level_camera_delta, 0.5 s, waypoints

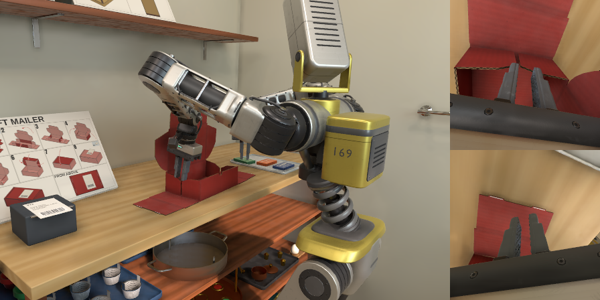R 93 340 1440, 0 100 -1, 99 0 -10, 14. L -139 339 1133, -14 99 10, -81 -17 56, 20. Base. Camera 1274, 1 21 98, 100 -3 0

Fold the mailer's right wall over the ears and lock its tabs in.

R506549521500574500500 L501515498497500497499
